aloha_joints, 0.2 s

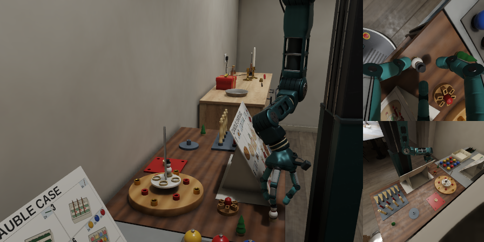R joints -61 -11 95 34 -89 45, 155 273 78, 14 34 -93, 98 9 18, 48, tips 0 -33 153, 28 16 152, -28 16 152. Torso joints 835. Base. Camera 341 1203 612, 11 -95 -29, -99 -11 -1
[-1.062, -0.184, 1.652, 0.587, -1.562, 0.784, 0.33, 0.000, -0.033, 0.153, 0.028, 0.016, 0.152, -0.028, 0.016, 0.152, 0.835, 0.000, 0.000, 0.000]

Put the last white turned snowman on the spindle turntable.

[-1.062, -0.170, 1.572, 0.588, -1.507, 0.748, 0.26, 0.000, -0.028, 0.153, 0.024, 0.014, 0.152, -0.024, 0.014, 0.152, 0.835, 0.000, 0.000, 0.000]
